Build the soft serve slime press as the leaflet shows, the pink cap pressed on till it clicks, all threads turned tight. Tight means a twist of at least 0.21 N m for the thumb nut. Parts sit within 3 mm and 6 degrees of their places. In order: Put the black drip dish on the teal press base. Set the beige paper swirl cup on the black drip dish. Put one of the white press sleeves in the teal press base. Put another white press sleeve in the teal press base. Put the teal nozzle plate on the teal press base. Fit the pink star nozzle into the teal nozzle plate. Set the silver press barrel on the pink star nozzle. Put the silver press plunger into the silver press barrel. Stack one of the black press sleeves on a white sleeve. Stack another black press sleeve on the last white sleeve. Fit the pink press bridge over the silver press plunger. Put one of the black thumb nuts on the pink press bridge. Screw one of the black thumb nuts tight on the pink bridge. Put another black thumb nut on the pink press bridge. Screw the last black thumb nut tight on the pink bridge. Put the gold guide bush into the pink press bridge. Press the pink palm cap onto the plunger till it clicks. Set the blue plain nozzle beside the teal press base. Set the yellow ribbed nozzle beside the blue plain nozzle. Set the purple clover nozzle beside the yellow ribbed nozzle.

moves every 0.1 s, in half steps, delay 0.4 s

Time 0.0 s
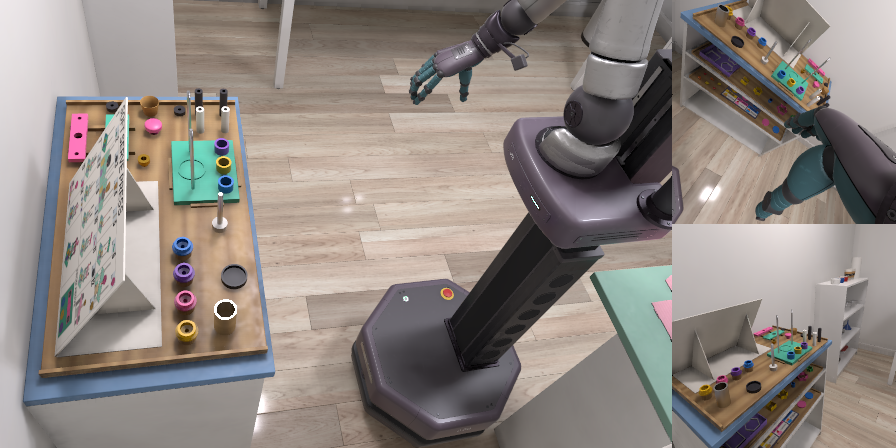C553 R593715499500600500402500478096t515488623i521606624m504606625r487607622l472604602e637584475

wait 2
R495502497
R489504494500500498500
R481508490e498504509
R472512485501500496500e499506513
R465514481e499508516
R456516475503502495500e496508519
R450518466503502493500e494510522
R444518457503502493500e491512526
R440514449501502494500e492514528
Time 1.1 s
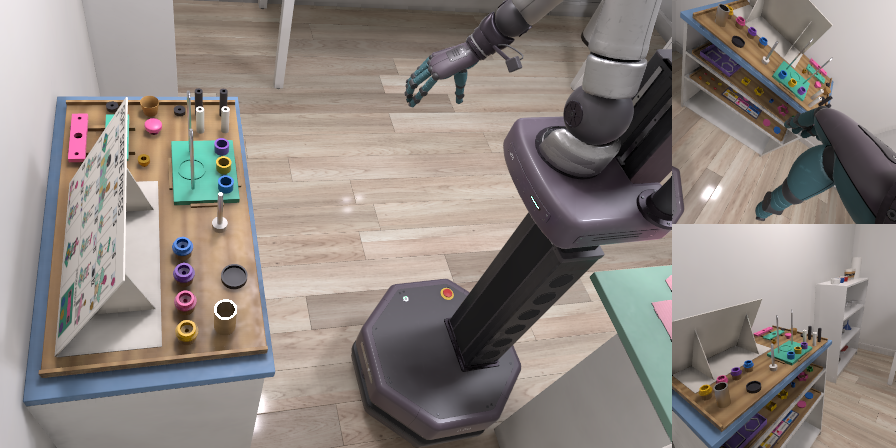C553 R590716497502600500402502478096t515488623i521606624m504606625r487607622l472604602e636585477

R436510442501504496500e490516531
R435506434503504495500e491518533
R435500426503504495500e491522535
R435492418503506497500e491524537
R438484413502508500500e491526537
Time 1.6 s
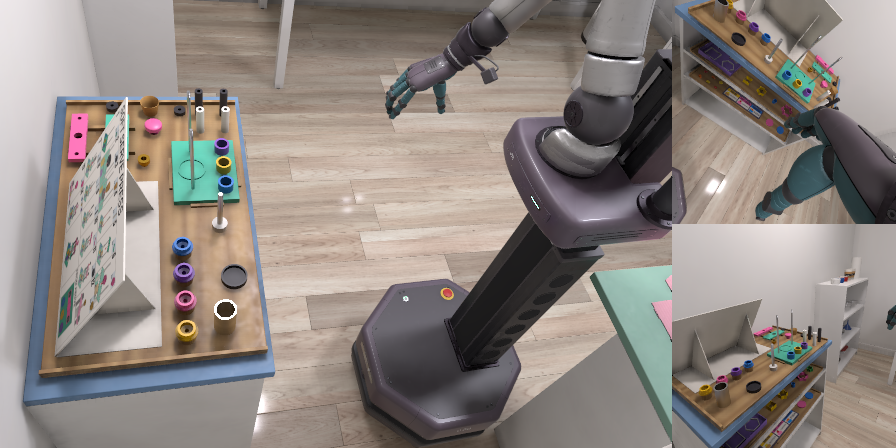C553 R579720489507600501402507479096t515488623i521606624m504606625r487607622l472604602e635587482

R445474405502508500500e490528539
R455466403500508500500e490530541
R463456402500508500500e490530541
R471448404500510500500e488532539
R482440406500510502500e488532537
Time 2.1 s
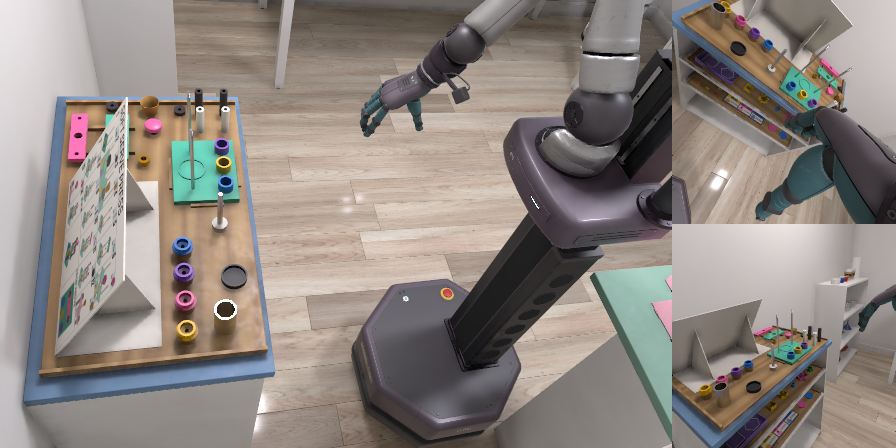C553 R564720473510599503402510484096t515488623i521606624m504606625r487607622l472604602e632592489

R491432410501512504500e487534535
R500428416501512504500e487534534
R508424425499512504500e487534534
R515422435499512504500e486534532
R521422446499512506500e488532529
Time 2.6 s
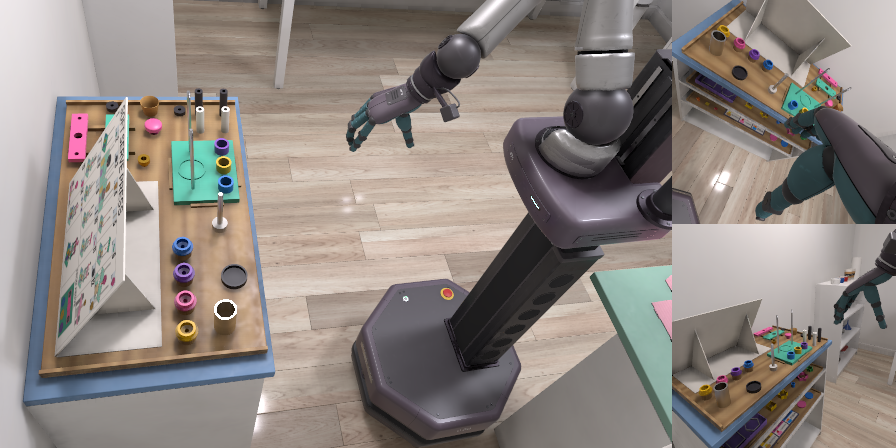C553 R556711451511599502401511491096t515488623i521606624m504606625r487607622l472604602e629598498

R527424455499510506500e487532527
R531428465499510506500e489530525
R531432473499510504500e490528522
R531438481499510504500e490526519
R530444485499508504500e491524516
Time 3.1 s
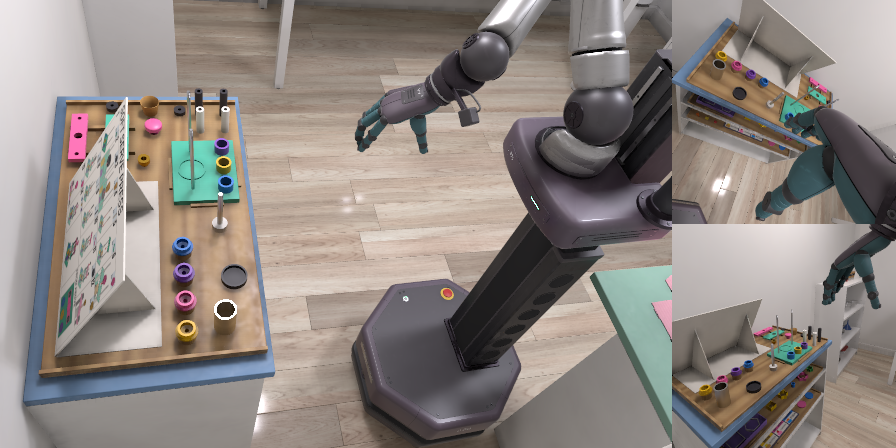C553 R557694435507600501400507501096t515488623i521606624m504606625r487607622l472604602e627605505

R528452490499508504500e493520514
R525460495499506504500e494516509
R522468497501506504500e494514509
R516478499e495508505
R510486500500502502500e497506503
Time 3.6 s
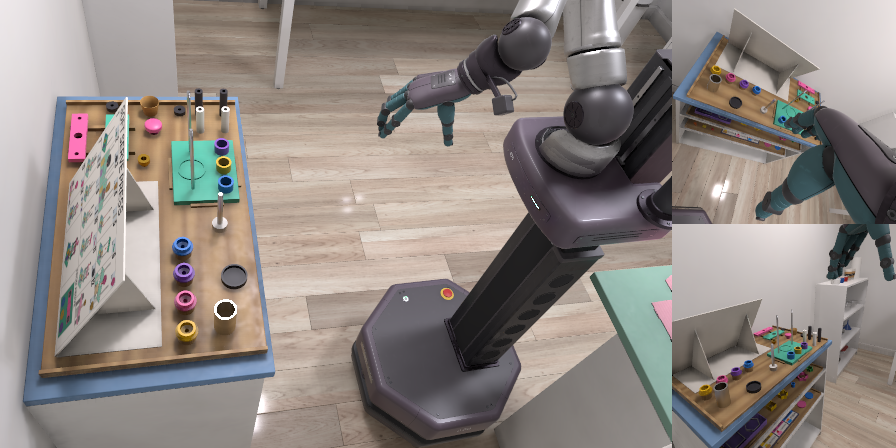C553 R564679429503600500400503508096t515488623i521606624m504606625r487607622l472604602e625611509

R506492499
hold
hold
hold
hold
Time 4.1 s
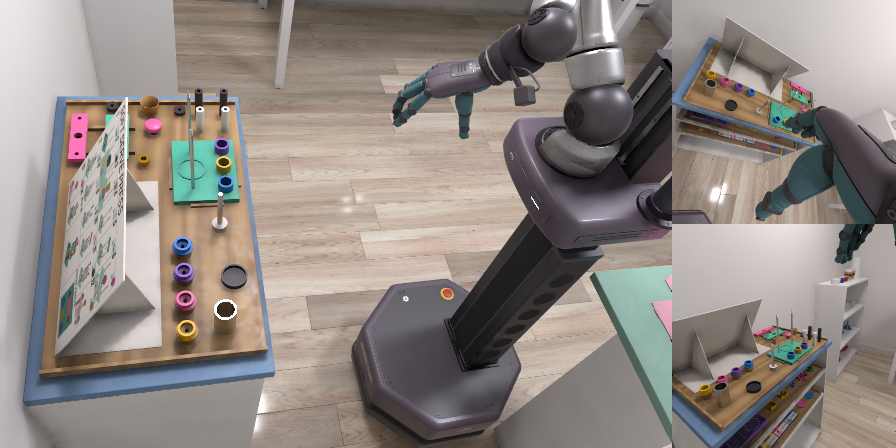C553 R568672428500600500401500512096t515488623i521606624m504606625r487607622l472604602e624614511

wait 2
Ri501500500m501500500r500484501l500495502
Ri502500500r500456492l502471507
Rm502500500r502438465l506442491
Ri502500500r503452448l507441464
Rr503477457l505466455
Rr501496479l501493468
Rl500501486
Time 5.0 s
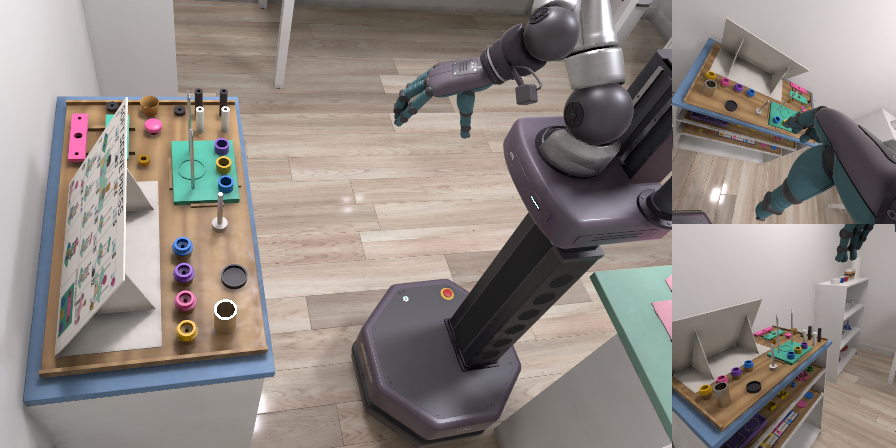C553 R568672428500600500401500512096t515488623i522605624m505606625r487588622l472595606e624614511

Rr500501496l500500494
R502504500e500506500
R502516500r500500498e500516500
R502530500r500500499e500532500
R500544500e500544500
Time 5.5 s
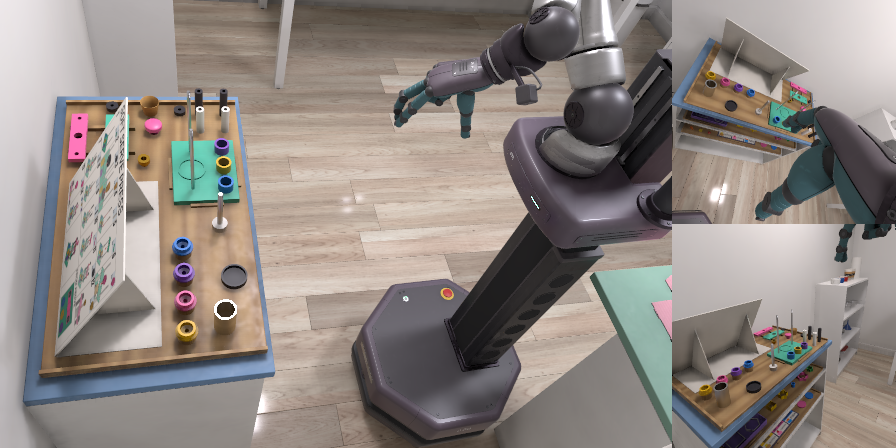C553 R568672428500600500401500512096t515488623i524605624m506606625r490540570l478539563e624614511

R500556500e500550500
R502562500e498552500
R502558500e498550500
R502550500e500550500
R502550500e500550500
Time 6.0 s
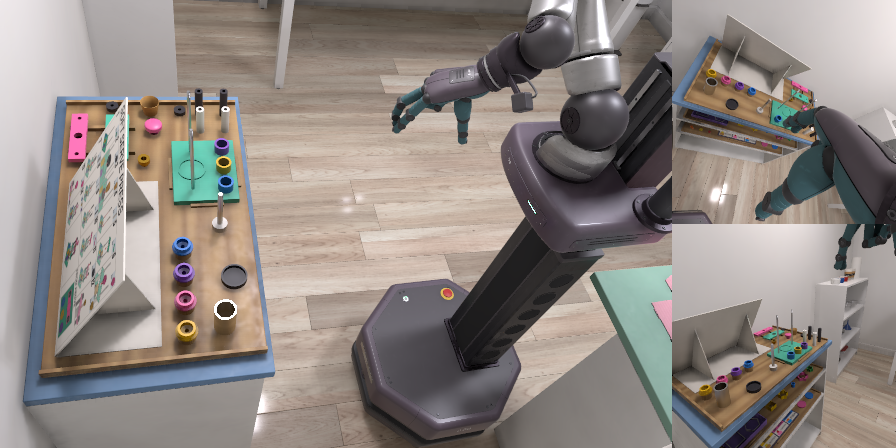C553 R568677428500600500401500512096t515488623i524605624m506606625r490540566l478539560e624619511

R502548500e502550500
R502550500e500550500
R500546500e500550500
R500548500e500550500
R500550500e500550500
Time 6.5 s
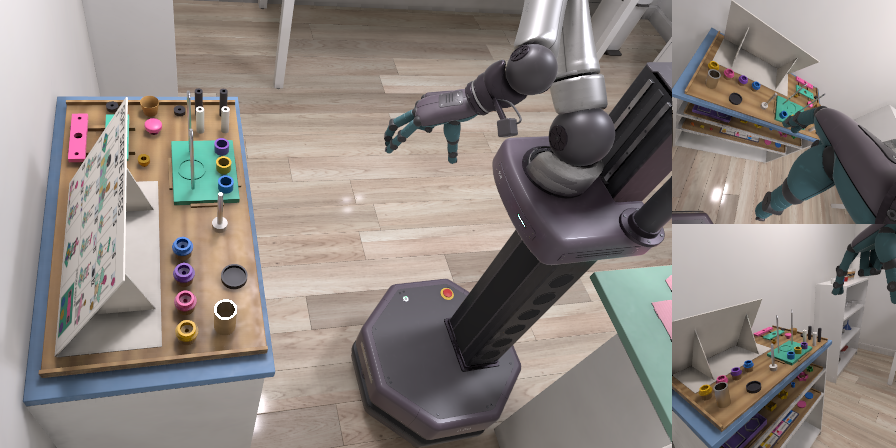C553 R568689428500600500401500513096t515488623i524605624m506606625r490540566l478539560e623630511

R502550500e500550500
R502548500e500550500
R502546500e500550500
R502540500e502550502
R502530500e502544502
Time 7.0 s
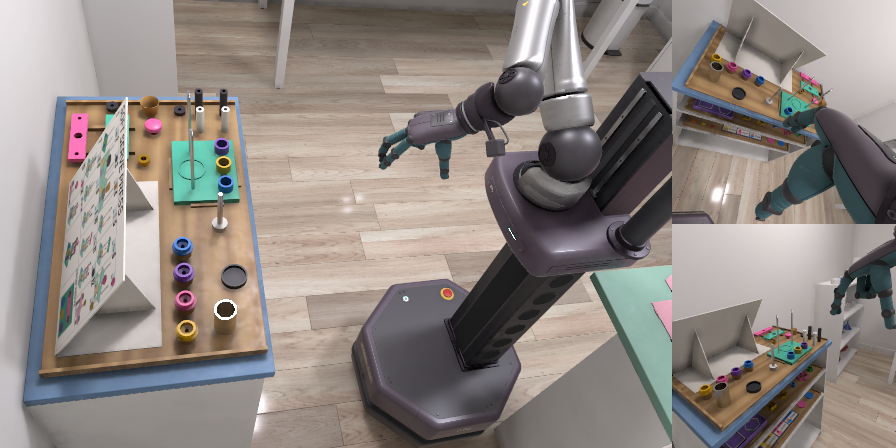C553 R568701428500600500401500512096t515488623i524605624m506606625r490540566l478539560e623641511

hold
hold
hold
hold
hold
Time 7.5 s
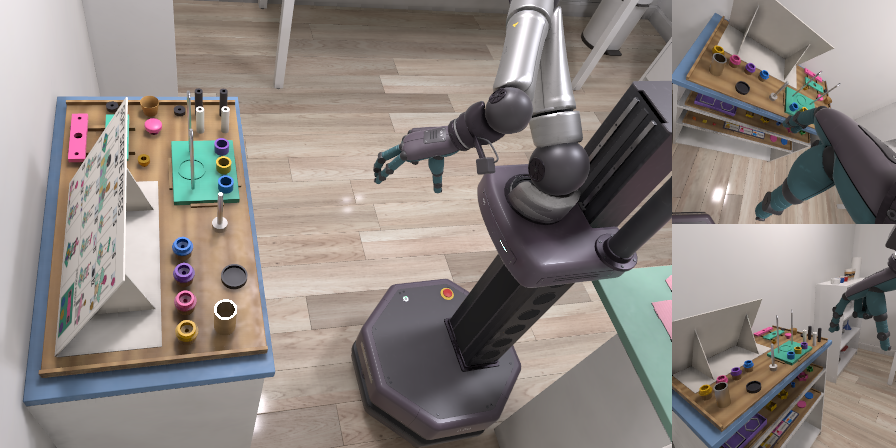C553 R568710428500600500401500512096t515488623i524605624m506606625r490540566l478539560e624652511

B502498500
B507493500
B515486499
B524478498
B532472498
B538466498
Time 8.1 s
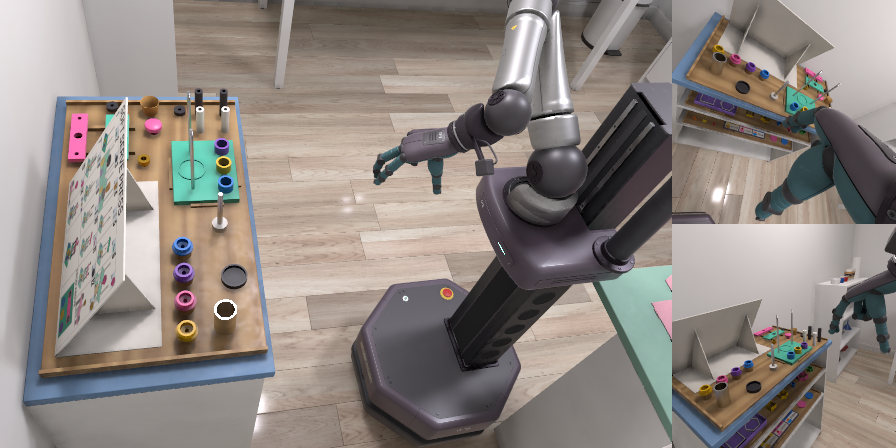C553 R568711428500600500401500512096t515488623i524605624m506606625r490540566l478539560e623654511

B542462498
B545459497
B547457497
B548455497
B548456498
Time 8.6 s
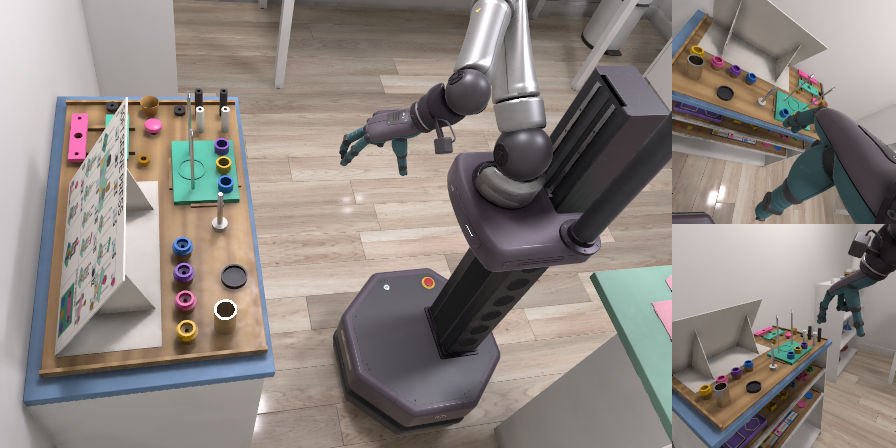C553 R549711440500600500401500513096t515488623i524605624m506606625r490540566l478539560e607654521

B546458498
B542461497
B537466497
B532471498
B526477499
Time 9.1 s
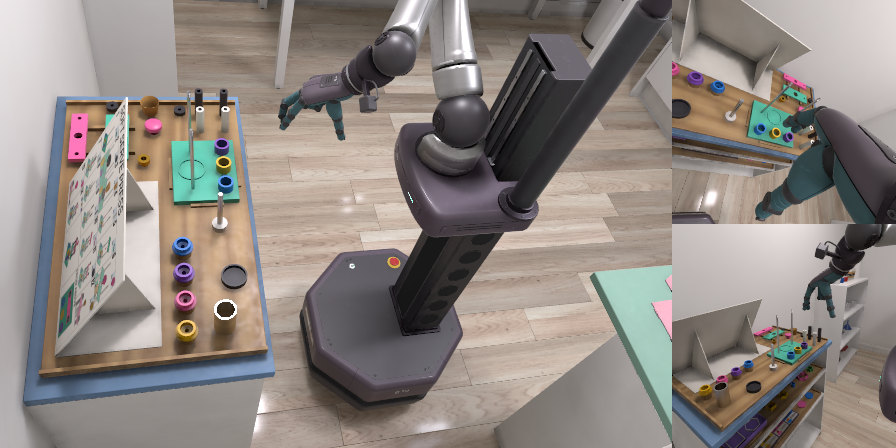C553 R518711459500600500401500514096t515488623i524605624m506606625r490540566l478539560e578654539

B518484499
B510491500
hold
hold
hold
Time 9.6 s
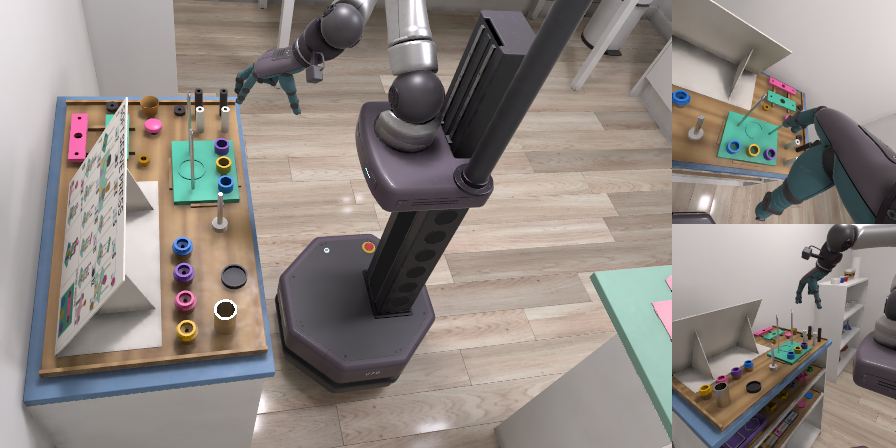C553 R496711472500600500401500515096t515488623i524605624m506606625r490540566l478539560e556654553

hold
hold
hold
hold
R492478494497508495500t500504501i500494501m500495500
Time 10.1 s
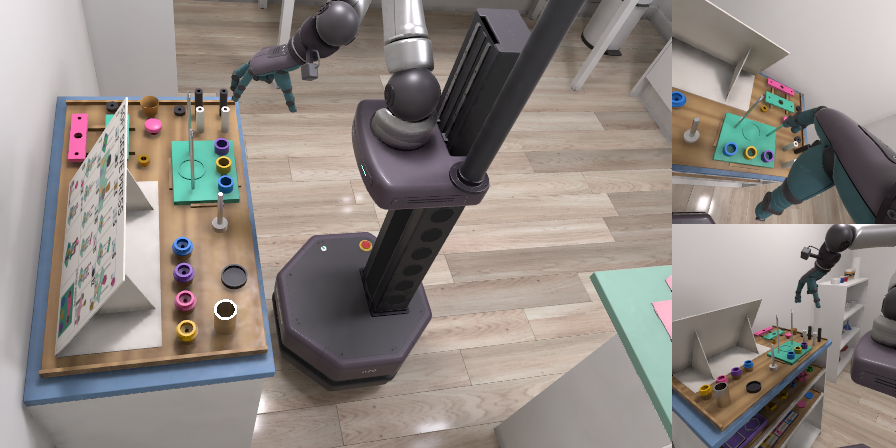C553 R495711473500600500401500515096t515488623i524605624m506606625r490540566l478539560e553654555

R480458486493516487500t500512501i500485501m500488500
R459444473487524480500t500511501m500488500
R442444463484528477500t500508500i500496500m500489500
R429450453483530473500t500505500i500498500m500495500e435460435
R424458448483530473500t500506501i500496500e427466429
